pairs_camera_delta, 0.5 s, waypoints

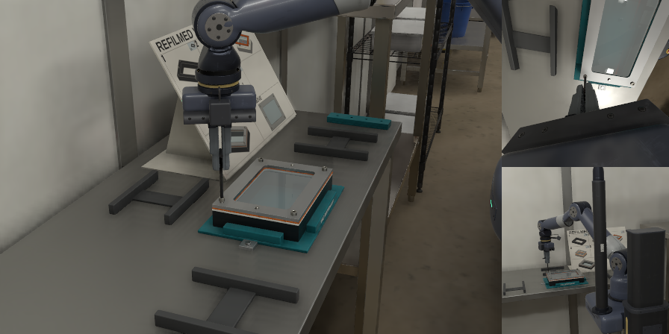R -48 -9 1013, 1 91 41, 100 -4 7, 4. Base. Camera 1382, -1 -91 -40

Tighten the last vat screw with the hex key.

position x=-1 y=+1 z=+2 rotation rx=+0.1 ry=+54.0 rz=+24.0 grip=-4 | base forward=+0 left=+0 turn_left=+0.0
